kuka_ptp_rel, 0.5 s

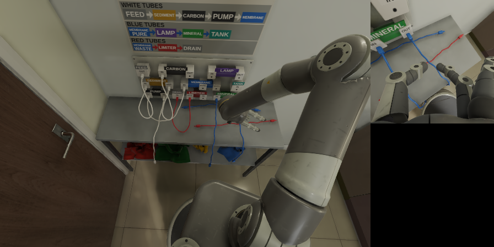R joints 8 53 34 121 78 -58 59, 611 108 949, 55 -23 -81, -26 -96 9, 20, tips 0 -23 176, 30 121 160, 0 20 178, -30 122 159. Torso joints 917. Base. Head 22 60. Camera 2 182 1770, 47 19 -86, 37 -93 0

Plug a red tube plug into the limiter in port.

PTP_REL {A1 6.90, A2 6.36, A3 1.55, A4 -20.46, A5 30.74, A6 2.88, A7 -29.75}
GRIP(20.1)
SET_index({index_x 0.0, index_y 2.6, index_z -2.6})
SET_ring({ring_x 0.0, ring_y 1.0, ring_z 0.3})
